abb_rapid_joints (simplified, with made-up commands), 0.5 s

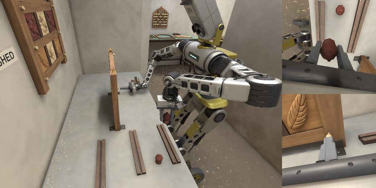R joints 49 53 -112 78 -65 -65 -26, 526 -350 60, 100 1 -1, 1 -100 1, 0. L joints 115 67 -121 124 94 -78 -45, 356 270 222, 0 0 -100, 99 -17 0, 37. Torso joints 385. Base. Camera 602 776 695, -19 -83 -53, -98 20 3
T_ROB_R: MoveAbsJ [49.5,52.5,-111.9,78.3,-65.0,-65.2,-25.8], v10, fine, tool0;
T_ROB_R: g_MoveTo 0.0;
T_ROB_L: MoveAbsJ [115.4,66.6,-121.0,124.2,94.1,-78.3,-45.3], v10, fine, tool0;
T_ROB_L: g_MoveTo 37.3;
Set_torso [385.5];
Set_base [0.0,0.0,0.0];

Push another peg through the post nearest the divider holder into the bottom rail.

T_ROB_R: MoveAbsJ [50.0,51.5,-111.4,76.3,-64.8,-63.8,-25.1], v20, fine, tool0;
T_ROB_R: g_MoveTo 0.5;
T_ROB_L: MoveAbsJ [115.4,66.6,-121.0,124.1,94.1,-78.3,-45.3], v10, fine, tool0;
T_ROB_L: g_MoveTo 27.5;
